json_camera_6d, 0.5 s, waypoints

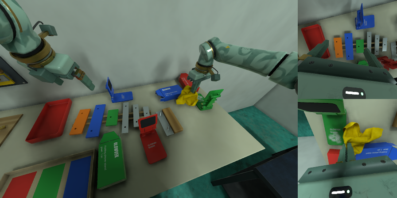R 247 -49 545, 0 70 71, -90 32 -31, 3. L -261 -53 351, -2 39 92, 99 16 -5, 110. Base. Camera 1238, 0 -71 -71
{"right": {"position": [0.247, -0.049, 0.545], "rotation": [0.443, 0.635, -0.633, -0.896, 0.317, -0.309], "gripper": 0.003}, "left": {"position": [-0.261, -0.053, 0.351], "rotation": [0.165, -0.906, 0.389, 0.986, 0.160, -0.046], "gripper": 0.110}, "base": [0.000, 0.000, 0.000]}

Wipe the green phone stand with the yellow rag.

{"right": {"position": [0.285, -0.020, 0.583], "rotation": [0.443, 0.632, -0.636, -0.896, 0.323, -0.304], "gripper": 0.006}, "left": {"position": [-0.262, -0.053, 0.351], "rotation": [0.165, -0.906, 0.389, 0.986, 0.160, -0.046], "gripper": 0.110}, "base": [0.000, 0.000, 0.000]}
